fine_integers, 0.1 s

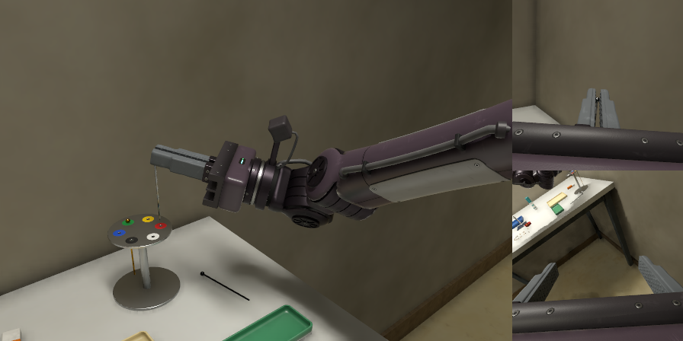R 416 -74 112, 22 89 -40, 88 -35 -32, 110. L 553 618 215, 63 74 23, 76 -65 1, 5. Camera 0 838 460, 75 -51 -42, -56 -83 0
41645,-7388,11209,-18562,-9886,-9202,11000,55330,61839,21499,-14723,-6851,-18776,525

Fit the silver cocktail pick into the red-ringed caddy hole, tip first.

41641,-7391,11215,-18553,-9887,-9215,11000,55394,61824,21179,-14730,-6852,-18775,0
